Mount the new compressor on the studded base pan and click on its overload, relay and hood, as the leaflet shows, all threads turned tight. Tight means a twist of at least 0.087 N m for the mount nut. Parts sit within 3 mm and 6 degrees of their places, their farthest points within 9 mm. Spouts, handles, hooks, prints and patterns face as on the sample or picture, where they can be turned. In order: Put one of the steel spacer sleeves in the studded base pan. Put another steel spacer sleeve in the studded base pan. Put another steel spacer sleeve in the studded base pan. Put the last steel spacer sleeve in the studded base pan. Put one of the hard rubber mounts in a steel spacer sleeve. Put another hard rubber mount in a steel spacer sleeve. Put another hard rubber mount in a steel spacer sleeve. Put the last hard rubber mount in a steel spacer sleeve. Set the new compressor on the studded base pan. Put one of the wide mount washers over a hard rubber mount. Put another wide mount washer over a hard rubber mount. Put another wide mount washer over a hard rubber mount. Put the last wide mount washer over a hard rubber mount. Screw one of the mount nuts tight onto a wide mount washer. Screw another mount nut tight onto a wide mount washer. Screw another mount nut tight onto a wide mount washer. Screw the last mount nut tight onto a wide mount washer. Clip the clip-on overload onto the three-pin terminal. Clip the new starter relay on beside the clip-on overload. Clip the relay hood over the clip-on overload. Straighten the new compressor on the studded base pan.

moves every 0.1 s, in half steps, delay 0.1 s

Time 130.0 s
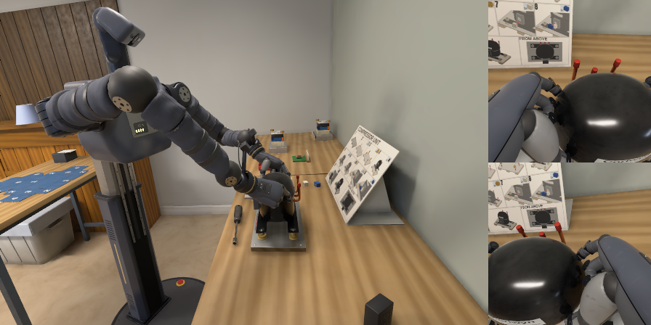C519 R513600448514571569595510470047t494509621i511597623m506545563r490543556l478542551e438505394 L518601475495575434400491497051t492494620i511402623m506455563r490457556l478458551e465576580

R499476530t521531498i507456496m500500499 L484470477t522465499i507547496
R499480530504496495500t521525500i506461498 L484472477494506499500
R499482530t521517502i505469500 L484474477t523467499i507546496
R499484530504494495500t521511503i505474501 L484476477
R499484530504494495500t521508503i505478502 L483478476
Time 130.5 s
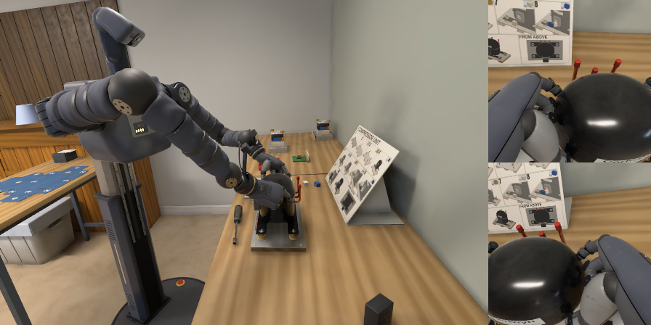C519 R514602448514570570595511470048t494508621i511597623m506545562r490543556l478542551e438507394 L518602475494576435401490497049t491492620i511402623m506455563r490457556l478458551e465576580

R497484530t521511503i505476502 L483478476t523468499i507545496
R496486531t520519502i505468500m500500501 L484480477
R498488532t521531499i507457497 L484482477t523469500i507544497
R498490532t521535497i507453495 L484484479t523470500i507543497
R498494532 L484486477t523471500
